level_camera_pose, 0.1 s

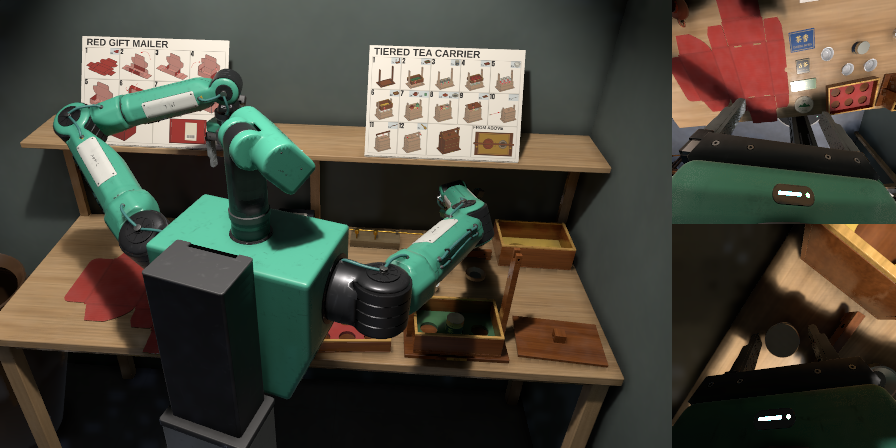R 418 1053 1532, 28 93 24, 66 0 -76, 70. L -254 685 1315, 0 100 0, 93 0 -36, 110. Base. Camera 1868, 1 55 84, 100 -1 0
R604763633528593524566500424070 L437671579500600500593500464110 B500500500

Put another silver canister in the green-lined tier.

R605763633528593524566500425038
